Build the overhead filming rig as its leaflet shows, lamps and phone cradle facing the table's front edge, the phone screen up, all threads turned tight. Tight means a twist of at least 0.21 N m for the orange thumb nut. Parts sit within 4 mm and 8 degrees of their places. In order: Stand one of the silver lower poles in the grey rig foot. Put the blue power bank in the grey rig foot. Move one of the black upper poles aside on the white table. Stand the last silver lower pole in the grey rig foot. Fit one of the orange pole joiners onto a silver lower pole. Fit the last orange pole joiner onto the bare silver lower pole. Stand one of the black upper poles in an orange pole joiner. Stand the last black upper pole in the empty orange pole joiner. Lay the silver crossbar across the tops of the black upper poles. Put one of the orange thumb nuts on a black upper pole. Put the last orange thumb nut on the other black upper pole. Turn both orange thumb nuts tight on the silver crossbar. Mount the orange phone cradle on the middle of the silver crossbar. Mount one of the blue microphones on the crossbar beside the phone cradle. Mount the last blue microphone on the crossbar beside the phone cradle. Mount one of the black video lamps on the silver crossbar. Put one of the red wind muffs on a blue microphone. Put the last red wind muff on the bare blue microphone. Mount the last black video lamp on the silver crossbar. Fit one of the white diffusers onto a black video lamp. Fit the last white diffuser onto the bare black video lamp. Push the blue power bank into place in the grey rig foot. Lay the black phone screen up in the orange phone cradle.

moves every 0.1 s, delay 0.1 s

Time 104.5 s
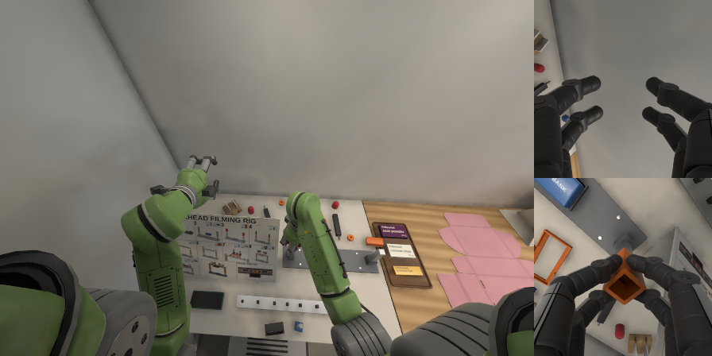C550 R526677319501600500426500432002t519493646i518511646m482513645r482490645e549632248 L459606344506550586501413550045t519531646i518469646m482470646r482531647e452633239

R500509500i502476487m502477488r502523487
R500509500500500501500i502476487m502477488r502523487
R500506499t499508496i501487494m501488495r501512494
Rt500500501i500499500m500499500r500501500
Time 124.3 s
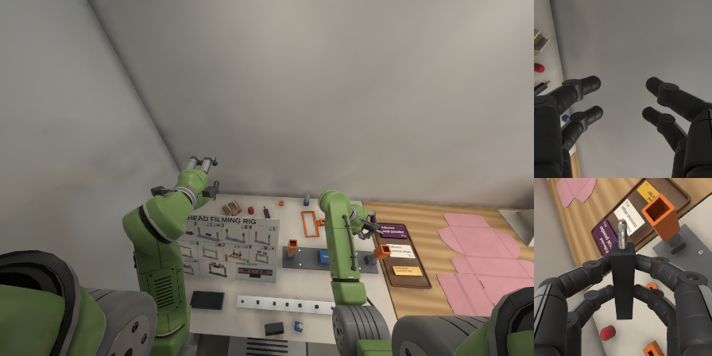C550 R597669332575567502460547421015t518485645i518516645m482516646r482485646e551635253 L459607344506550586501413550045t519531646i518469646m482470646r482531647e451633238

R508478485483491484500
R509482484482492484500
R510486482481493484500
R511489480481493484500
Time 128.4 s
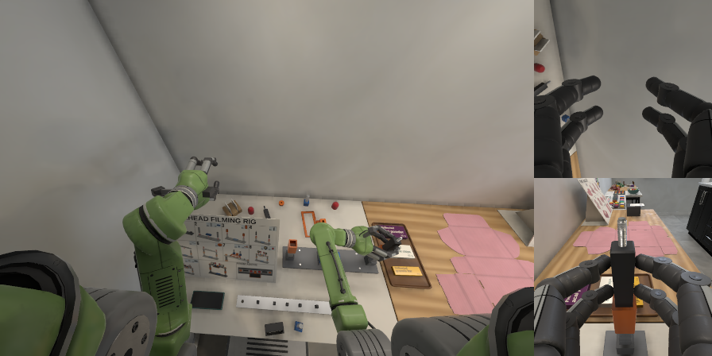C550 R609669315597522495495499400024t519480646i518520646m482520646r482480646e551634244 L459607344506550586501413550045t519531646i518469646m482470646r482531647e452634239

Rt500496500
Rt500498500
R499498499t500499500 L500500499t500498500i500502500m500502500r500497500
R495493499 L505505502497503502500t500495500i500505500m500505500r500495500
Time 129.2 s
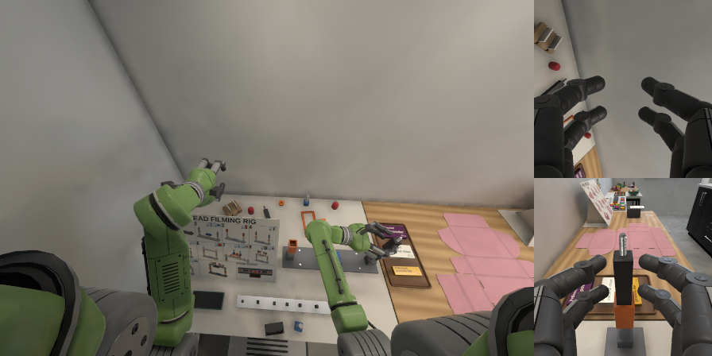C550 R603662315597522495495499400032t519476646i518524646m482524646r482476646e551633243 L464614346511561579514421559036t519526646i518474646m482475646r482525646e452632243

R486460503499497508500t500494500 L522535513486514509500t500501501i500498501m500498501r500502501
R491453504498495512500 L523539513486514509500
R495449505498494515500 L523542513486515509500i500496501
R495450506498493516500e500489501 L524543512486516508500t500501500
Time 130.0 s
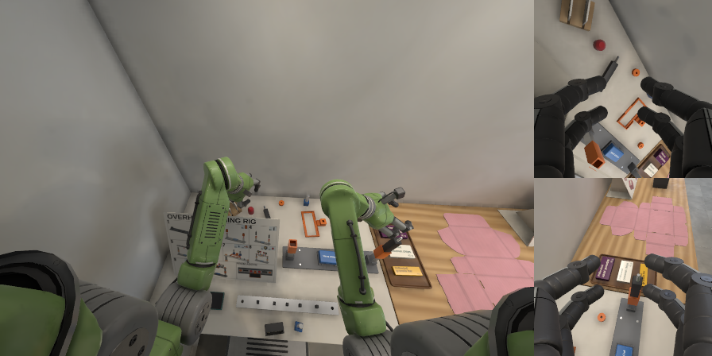C550 R593625321580558515519499402044t519470647i518530646m482530646r482470646e551623243 L486652356517592536563462567035t519525647i518475646m482475646r482525647e457627266

R487475511503488513500e499499514 L525545504487516505500e505500514
R485478510504487512500e499499512 L525545501487517505500
R483479510505486511500e500498509 L525544501487517505500e507496516
R482480511506486510500 L525545500487516505500
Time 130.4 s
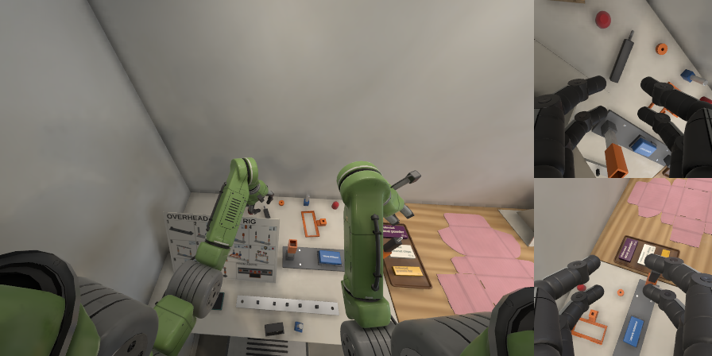C550 R586615327564570533537510408044t519470647i518530646m482530646r482470646e550622248 L497672356516598513581480555035t519525647i518475646m482475646r482525647e462625277

R482481511507486510500 L525545500486516505500
R481483510508486509500 L525546500487515504500
R480484510509485508500 L524546500489514502500
R479486508509485506500 L520540501491512502500
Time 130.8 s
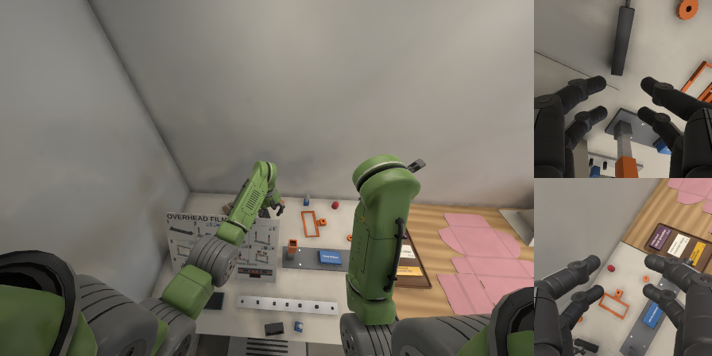C550 R578609332547572550552523418044t519470647i518530646m482530646r482470646e550622250 L507690356510599492592494540035t519525647i518475646m482475646r482525647e468623288

R479488506510486506500 L517532501493510501500
R478492505511486506500 L511521500496506500500
R478495504512485505500 L506513499498503500500
R477500502512486504500 L502505499499501500500
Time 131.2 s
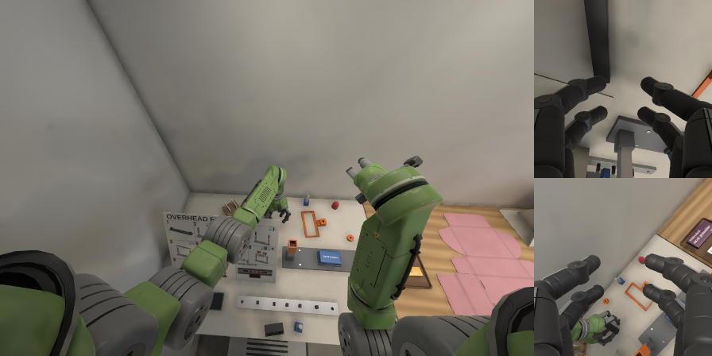C550 R567604336526565572567542438044t519469647i518530646m482530646r482470646e551629249 L513703356506598480596500528035t519525647i518475646m482475646r482525647e477620301

R478504500512487503500
R480505500511488502500e500520481 Le500499501
R484505500509490502500
R489503499506493502500
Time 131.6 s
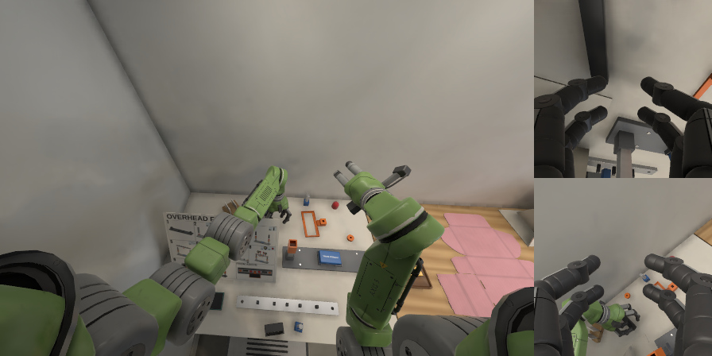C550 R559606337510553584574552458044t519469647i518530646m482530646r482470646e551637242 L513703356506598480596500527035t519525647i518475646m482475646r482525647e477619302

R493501499504496501500 L500500499
R496501499
hold
hold
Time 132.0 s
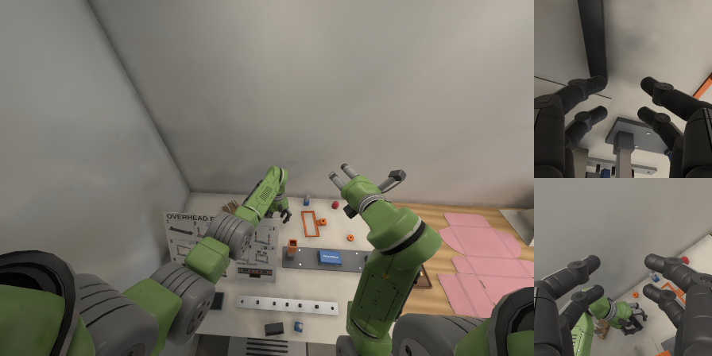C550 R557606337507550586575555463044t519469647i518530646m482530646r482470646e550639240 L513703356506598480596500528035t519525647i518475646m482475646r482525647e477619302

L499499499
hold
R499499499
L499499499
L498499499
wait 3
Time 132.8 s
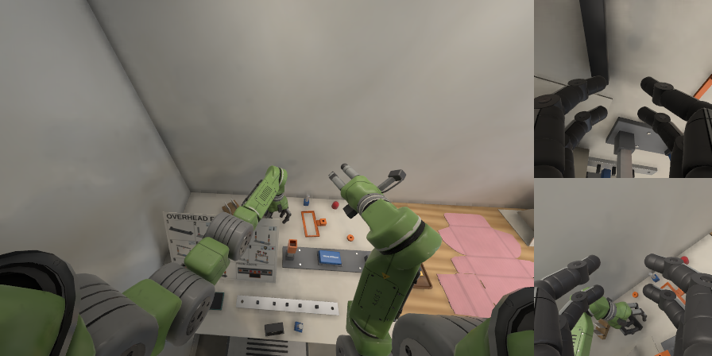C550 R557606337507550586575555462044t519469647i518530646m482530646r482470646e551639241 L513703356506598480596500528035t519525647i518475646m482475646r482525647e477619302

B503503500
B511512501
B521523501
B527530501
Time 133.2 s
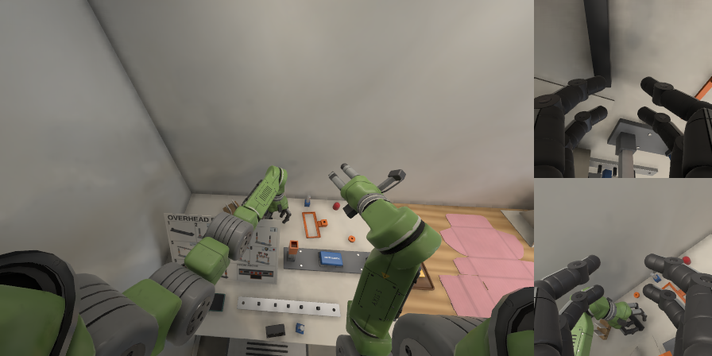C550 R556606338506550587575555463044t519469647i518530646m482530646r482470646e548639244 L512702358505598481596500528035t519525647i518475646m482475646r482525647e474619305

B526528501
B518519501
hold
hold
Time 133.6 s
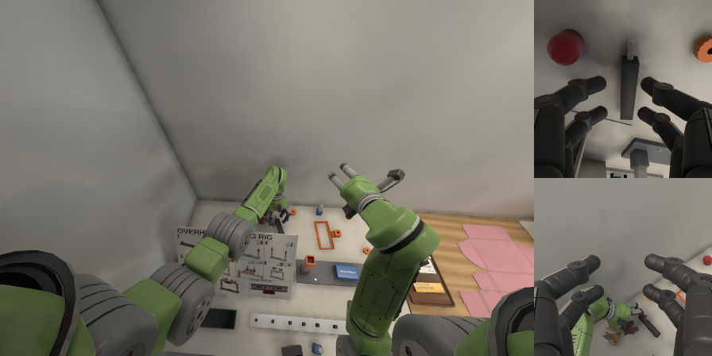C551 R558606336507551586576553462044t519469647i518530646m482530646r482470646e555638236 L515704354507597479596499528035t519525647i518475646m482475646r482525647e481619297

hold
hold
hold
hold
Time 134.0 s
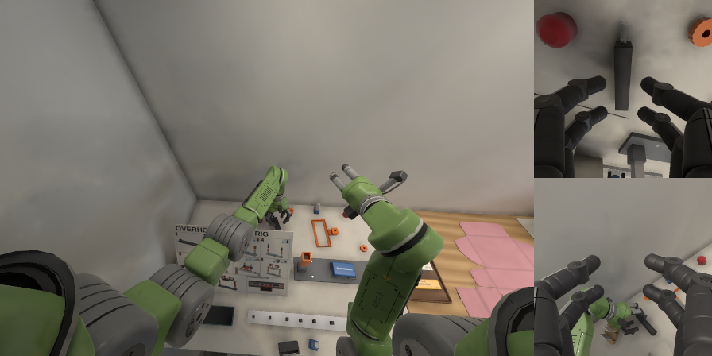C550 R557606337506550587575555463044t519469647i518530646m482530646r482470646e548639243 L512702357505598481596500528035t519525647i518475646m482475646r482525647e475620304

hold
hold
hold
hold
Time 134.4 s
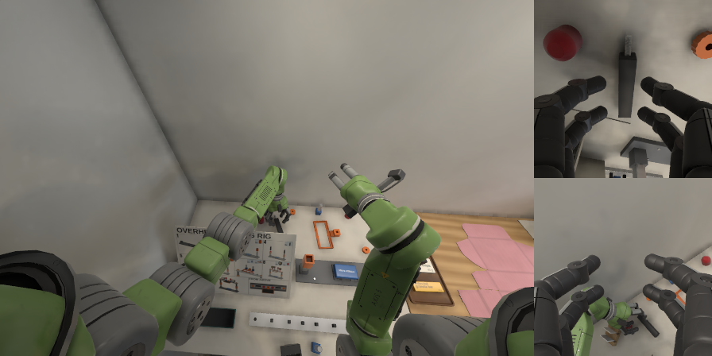C551 R557606337507550586575554462044t519469647i518530646m482530646r482470646e552639239 L514703355506598480596500528035t519525647i518475646m482475646r482525647e478619300

R502499496 L503506496
L503516498
L501520500
L500518501501500500500
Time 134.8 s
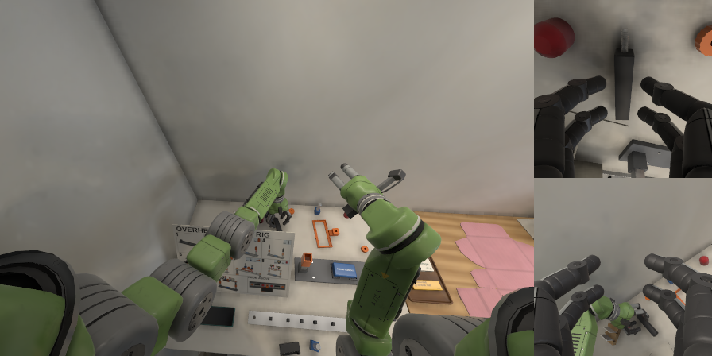C550 R557606338507550586575555463044t519469647i518530646m482530646r482470646e550639242 L514707356505598480596500528035t519525647i518475646m482475646r482525647e477620304

L499517501
L499515499
L499509498
hold
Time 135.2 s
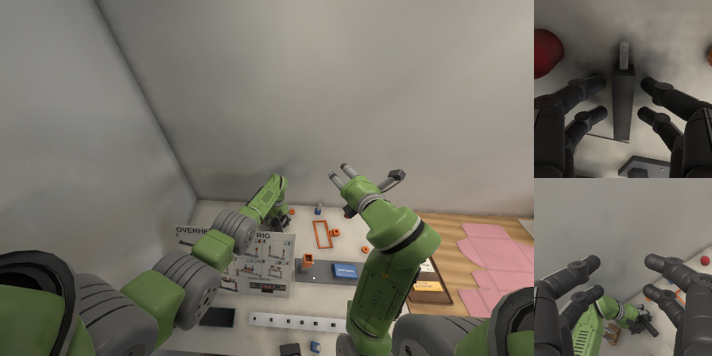C550 R557606337507550586575554462044t519469647i518530646m482530646r482470646e551639240 L514715356505598480596500528035t519525647i518475646m482475646r482525647e480620305

hold
Lt500497500i500502500m500502500r500497500
Lt500492500i500508500m500508500r500492500
Lt500488500i500512500m500511500r500488500
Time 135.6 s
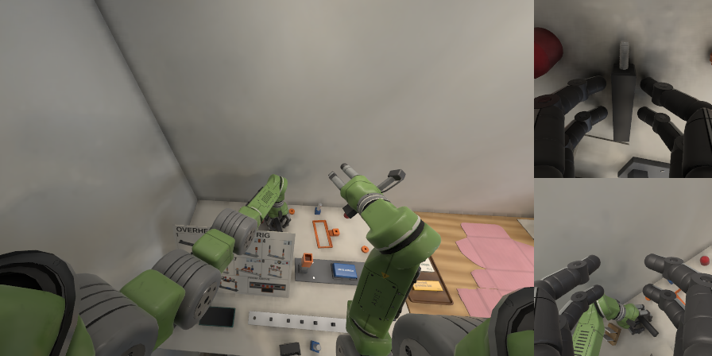C550 R557606337507550586575555462044t519469647i518530646m482530646r482470646e551639241 L514715356505598481596500528030t519523647i518476646m482477646r482523647e480620306

Lt500495500i500505500m500505500r500496500
Lt500491497i500513496m500513496r500487496
Lt500483492i500524488m500525488r500475488
Lt500479489i500530484m500530484r500469483
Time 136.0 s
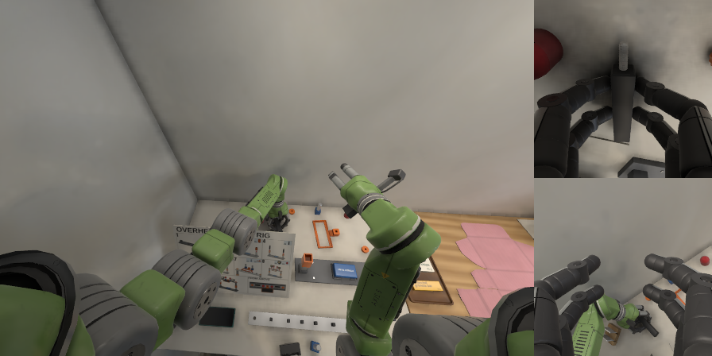C550 R557606337507550586575555462044t519469647i518530646m482530646r482470646e550639241 L514715356505598481596500528017t519516646i518483646m482483646r482516646e479620305

Lt500483492i500524489m500524489r500476488
L500498499t500484493i500523490
L500491499
L499485499
L499482498
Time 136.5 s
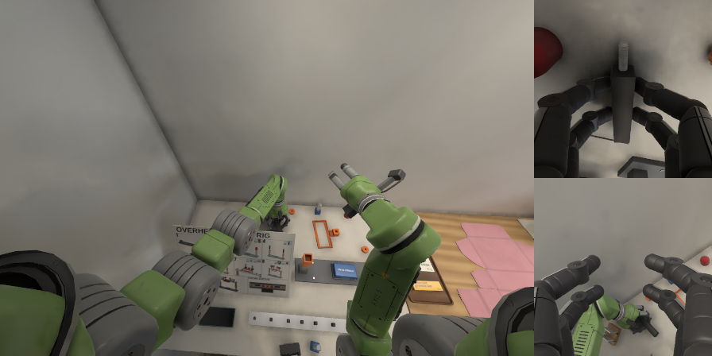C550 R557606337507550586575555462044t519469647i518530646m482530646r482470646e550639241 L514714356505598481596500528016t519515646i518483645m482484646r482516646e479620305

L499483498
L500489499t500482491i500527487m500527487r500473486
L499496499t500479490i500530485m500530485r500470484
Lt500477488i500533482m500533482r500467481
